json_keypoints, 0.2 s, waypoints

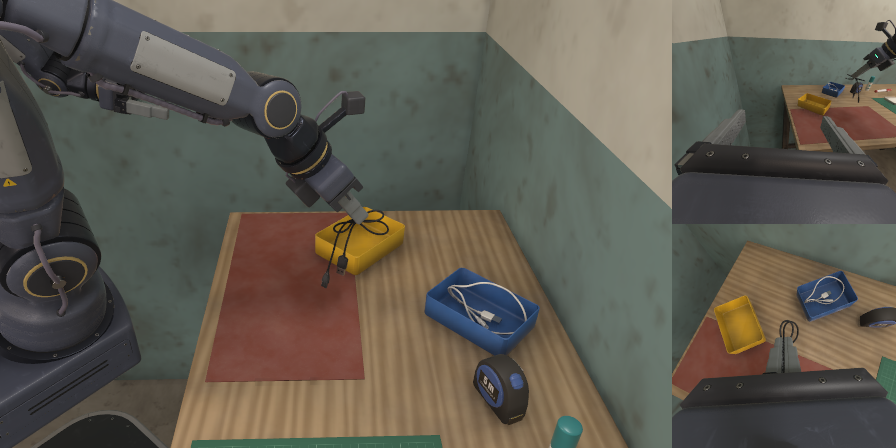R 393 -429 170, 54 -22 -81, -37 -93 0, 1. L 445 53 207, 54 -82 -19, -84 -54 -5, 110. Camera -142 -826 577, 65 53 -54, 63 -77 1
{"right": {"points": [328.7, -402.8, 267.5, 397.3, -419.2, 169.8, 389.3, -439.0, 169.8]}, "left": {"points": [380.4, 151.2, 230.0, 391.0, 17.6, 204.1, 499.9, 88.2, 210.4]}}

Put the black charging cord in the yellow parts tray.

{"right": {"points": [371.8, -383.8, 276.6, 439.1, -399.5, 178.0, 431.9, -418.2, 178.1]}, "left": {"points": [380.7, 151.0, 229.9, 391.2, 17.4, 204.0, 500.2, 88.0, 210.3]}}
